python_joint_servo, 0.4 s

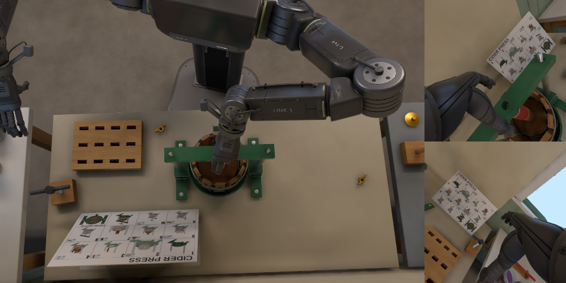R joints 143 98 -119 117 94 -71 1, 433 -399 1140, 10 4 -99, 94 34 10, 81, tips 13 -31 89, 18 110 90, 3 111 91, -10 111 88, -26 106 69. L joints 131 43 -122 137 74 -66 98, 414 114 1077, -7 -5 -100, -100 -2 8, 81, tips 13 10 103, 20 -89 104, 6 -89 105, -9 -33 61, -18 -31 58. Torso joints 749. Base. Camera 591 137 2048, -20 -5 -98, -23 97 0
right.servo_j([2.498, 1.717, -2.085, 2.034, 1.632, -1.236, 0.022])
right.gripper.move(0.081)
right.move_thumb(0.013, -0.031, 0.089)
right.move_index(0.018, 0.110, 0.090)
right.move_middle(0.003, 0.111, 0.091)
right.move_ring(-0.010, 0.111, 0.088)
right.move_little(-0.026, 0.106, 0.069)
left.servo_j([2.291, 0.749, -2.135, 2.389, 1.293, -1.155, 1.714])
left.gripper.move(0.081)
left.move_thumb(0.013, 0.010, 0.103)
left.move_index(0.020, -0.089, 0.104)
left.move_middle(0.006, -0.089, 0.105)
left.move_ring(-0.009, -0.033, 0.061)
left.move_little(-0.018, -0.031, 0.058)
torso.move(0.749)
base.move(0.000, 0.000, 0.000)

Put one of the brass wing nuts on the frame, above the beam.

right.servo_j([2.498, 1.717, -2.085, 2.036, 1.631, -1.236, 0.024])
right.move_middle(0.003, 0.110, 0.091)
left.servo_j([2.298, 0.782, -2.144, 2.363, 1.307, -1.146, 1.653])
left.gripper.move(0.069)
left.move_thumb(0.013, -0.004, 0.104)
left.move_index(0.020, -0.080, 0.105)
left.move_middle(0.006, -0.080, 0.105)
left.move_ring(-0.009, -0.034, 0.057)
left.move_little(-0.018, -0.033, 0.050)
